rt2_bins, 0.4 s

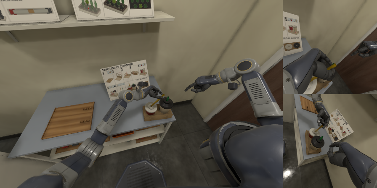R 409 -451 283, 0 0 -100, 72 69 0, 0, tips 33 78 95, 29 110 122, 6 40 64, -10 37 59, -22 37 55. L 464 -242 253, -39 -81 -44, -91 42 4, 5, tips 15 -31 124, 16 -60 126, 7 -44 74, -10 -40 66, -21 -39 60. Base. Camera 109 -22 719, 64 -16 -75, -24 -97 0

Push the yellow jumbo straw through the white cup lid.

0 128 128 128 128 128 128 255 128 128 128 128 128 128 128 128 128 128 128 128 128 128 128 128 128 128 128 128 128 254 128 126 128 128 131 127 128 128 128 128 128 128 128 128 128 128 128 128
